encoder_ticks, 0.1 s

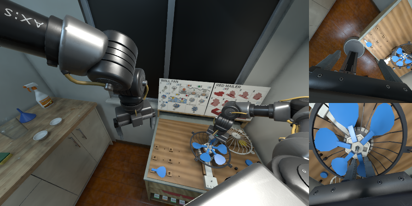R joints 83 80 -114 110 -62 -11 0, 335 -535 991, -2 -1 -100, 89 46 -2, 22. L joints 139 -10 -113 106 -44 38 -148, 382 -61 1302, 0 0 -100, 0 -100 0, 110. Torso joints 930. Base. Head -22 39. Camera 130 -32 1637, 72 -29 -63, -37 -93 0
2993,2960,752,3294,1339,1919,2047,22,3631,1937,762,3259,1547,2475,364,110,930,0,0,2048,1800,2491

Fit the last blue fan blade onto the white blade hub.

3041,2976,790,3351,1251,1934,2132,22,3631,1938,762,3261,1547,2474,364,110,930,0,0,2048,1799,2492
